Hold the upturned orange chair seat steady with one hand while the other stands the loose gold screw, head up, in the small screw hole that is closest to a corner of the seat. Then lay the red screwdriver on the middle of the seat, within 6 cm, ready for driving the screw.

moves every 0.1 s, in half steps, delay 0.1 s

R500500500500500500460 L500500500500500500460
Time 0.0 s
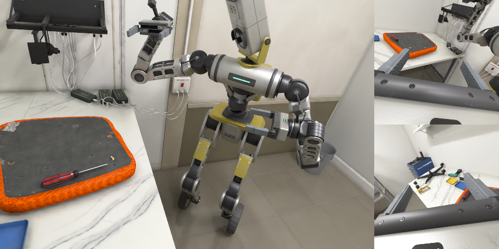C533 R469555468476507403404512525110e457618535 L568605430406507533533496594110e652655448

R498510493506498502460 L487506500500498500460
R497528484514494503460 L467514496499498497460
R494548476522490504460 L445522494498496495460
R492560469529488507468 L427528494498494493460
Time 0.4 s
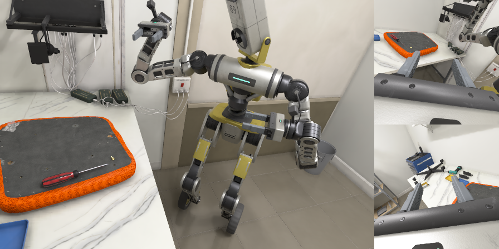C533 R468559466478513403403509523047e458618536 L563607430406508532532496595054e650655447

R492566465533486508500 L419530493498494493461
R490568464533486508500 L417532493498494493500
R489568466533486508500 L415534492499492491500
R490568469533486508500 L413536493497492490500e441506491
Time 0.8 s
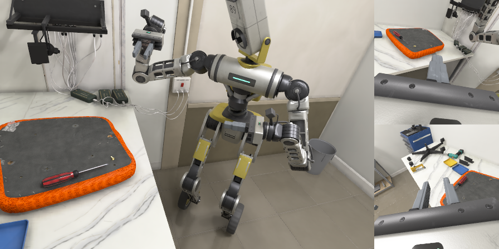C533 R466574459487535407401499514029e458619538 L546614429405514528527495596000e642656443

R491568467535486509500 L415534494496492492500
R491568467535486509500 L415534494498494493500
R490566469533486508500e491472501 L415534494498494493500
R490566471533484508500e491478484 L414536496497492490500
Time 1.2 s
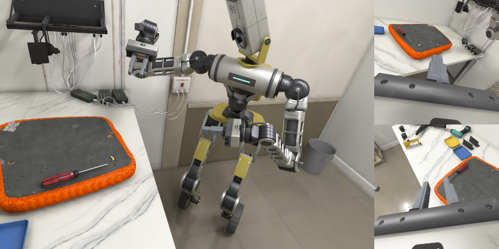C533 R464588451493557418401490502029e457614540 L527621427405520523523496597000e630657441

R490564471533484508500 L415538498497492490500
R490564469533486508500 L416538501499492491500
R490566469533486508500 L418538503498492493500
R490566471533486508500 L416538507496492492500
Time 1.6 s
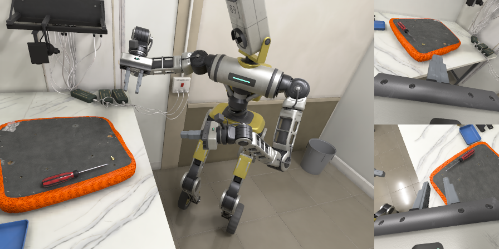C533 R462602445497576435402486487029e455610534 L509629427405526518517496598000e617656441

R490566471533486508500 L417538510497492490500e436494517
R488564470533486508500 L417538510497490490500
R488564470533486508500e503494448 L419540512497490490500
R487562472533486510500e503486452 L420540515497492490500
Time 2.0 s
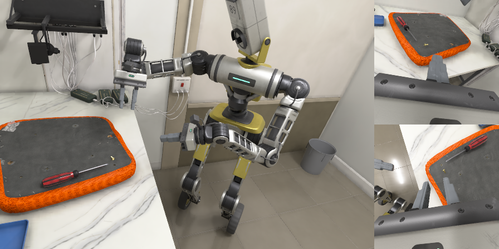C533 R459617438498589455405485473029e455611521 L491637429406533511511498599000e604654444

R487562472533486510500e504480450 L420540519499492491500
R490562471533486508500e506478451 L420540519497492490500e449470498
R487562472533486508500e510480446 L420542519497492490500e455458477
R487562472533486508500e514482441 L423542516497492490500e452450474
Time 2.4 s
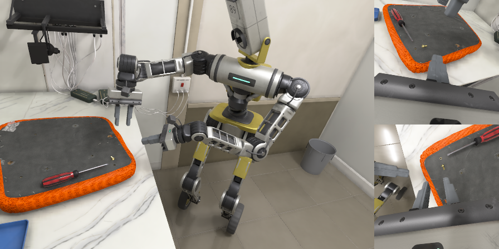C533 R457630432496598479410487459029e456607511 L474646433408540505506499600000e592649447

R486562474533486508500e519486437 L434546511498492493500e456454481
R486558474533486510500 L450550507500494496500e466462487
R487558472531486509500 L469550503e478474496
R488556470531486509500 L481546499
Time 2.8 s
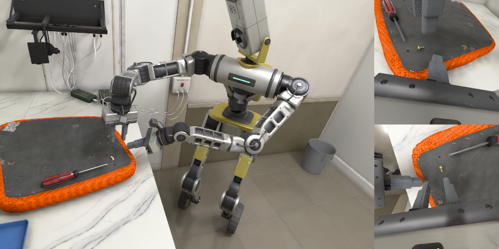C533 R454643426490599503415493447029e460605497 L461656436410544501501500600000e583640442

R488548476527488508500 L490536498
R491534484519492505500 L498526499
R495520492511496504500 L502516501
R498510495 L503516499
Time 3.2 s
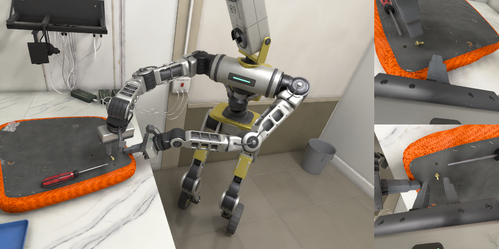C533 R452652422485597520420500441029e469604483 L459661436410543501501500600000e580638443

hold
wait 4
R498502499
hold
hold
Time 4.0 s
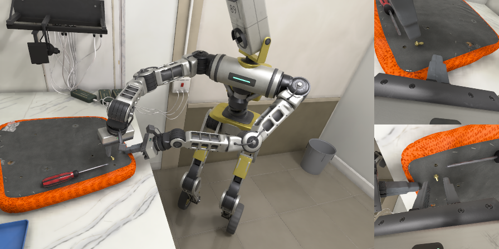C533 R451653421484597521420500440029e470604481 L459661436409542501501500600000e580638444

R498504499
R497522503
R495540509
R494544511
R495534507
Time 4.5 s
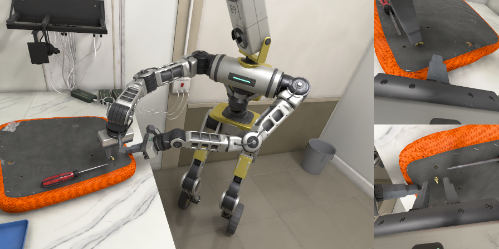C533 R451657422484597521420500440029e470606482 L459661436409542501501500600000e580638444

R497526503 L503516497
R495518502
hold
hold
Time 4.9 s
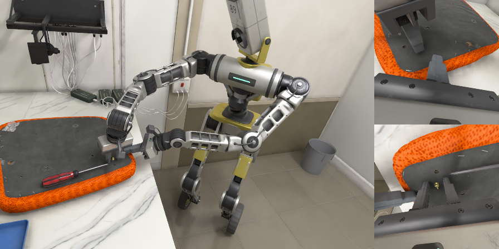C533 R450663423484597521420500440029e469609483 L459661436409542501501500600000e580638444

R500502500501500498470
hold
R500502500500500500500
hold
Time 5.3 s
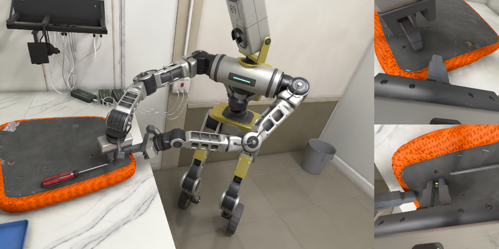C533 R450663424485597521420500440011e469609483 L459661436409542501501500600000e580638444

hold
R498502499
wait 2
R499478497495500496500
R501460496488500491500
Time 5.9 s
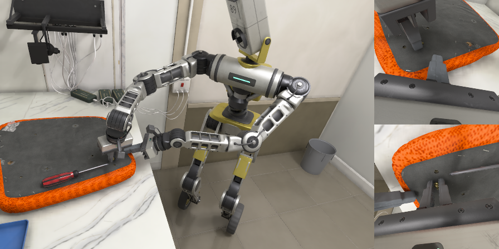C533 R450663424485597521420500440011e469609483 L459661436409542501501500600000e580638444

R502466494480500486500
R503486493475500482500
R503498493470502478500
R503500493468502477500
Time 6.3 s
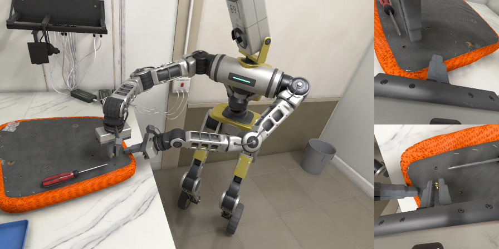C533 R451657422496600505420499440011e465608489 L459661436409542501501500600000e580638444

R503498493468500477500
R504498491468500477500
R501498492468500477500
R501498492468500477500
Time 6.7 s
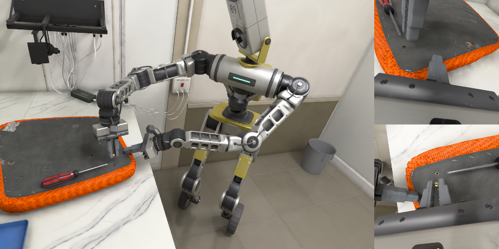C533 R452656421512597481419499441011e460611500 L459661436409542501501500600000e580638444

R503498493468500477500
R503498493470502478500
R503496493470502478500
R503494493467500479500
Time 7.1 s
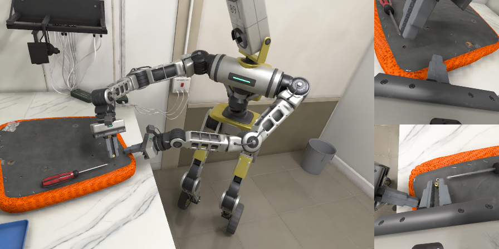C533 R452655419527587459418498442011e459615509 L459661436409542501501500600000e580638444

R502494494467500479500
R500494494468500477500
R500494494468500477500
R500494494468502477500
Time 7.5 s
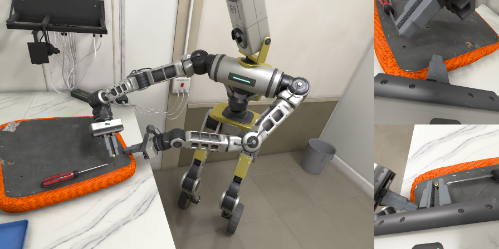C533 R453654418540569440418498443011e459620517 L459661436409542501501500600000e580638444

R501494496472502479500
R501500496475500482500
R501516496480500486500
R501532498486500491500
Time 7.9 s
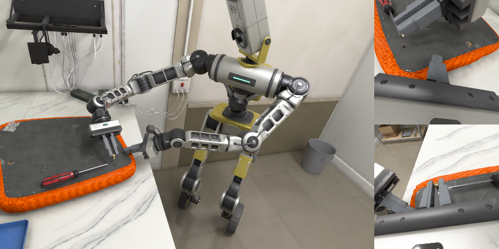C533 R453653417548549427417498444011e461626520 L459661436409542501501500600000e580638444

R501528498493500495500
R499516497
hold
hold
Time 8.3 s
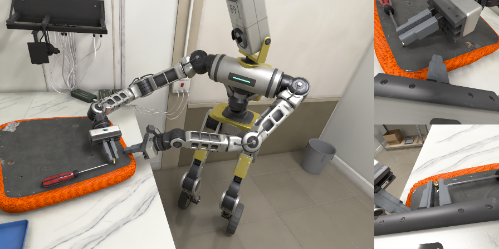C533 R453658417549544425417498444011e463630520 L459661436409542501501500600000e580638444

hold
R500506500
R500510500
R500512500
R500510500
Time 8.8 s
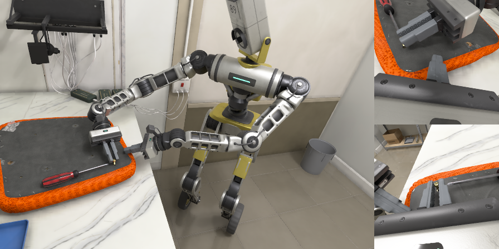C533 R453659417549544425417498444011e463630520 L459661436409542501501500600000e580638444

R500508500
R498506499
R498508499
R500510500
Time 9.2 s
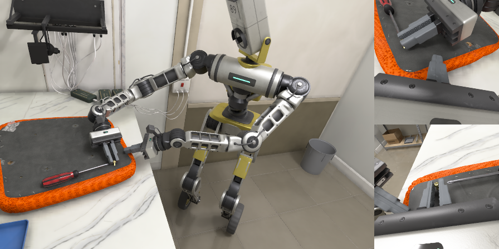C533 R453660417549544425417498444011e464631520 L459661436409542501501500600000e580638444

hold
hold
R500504500501500498510
R500504500501500498506
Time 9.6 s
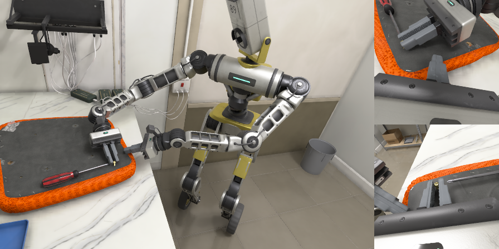C533 R453661417549544425417498444011e464631519 L459661436409542501501500600000e580638444

R498502499500500500500
hold
R497498501
R493486508
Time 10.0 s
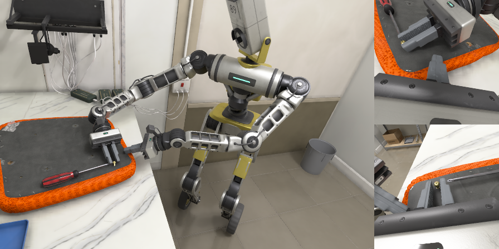C533 R453662417549544425417498444017e464631519 L459661436409542501501500600000e580638444

R489472513
R486460508501504498500
R488458498503512499500
R482472487507522498500
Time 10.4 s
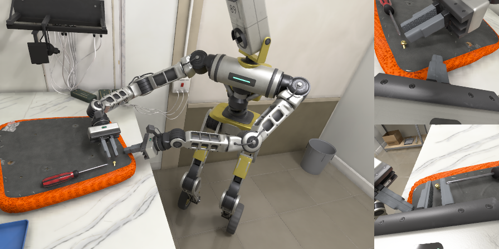C533 R451655419548544424416499446017e462629522 L459661436409542501501500600000e580638444

R478492479510530497540
R473500475510534497540
R472502477510536497523e498496506
R472500477510536497500
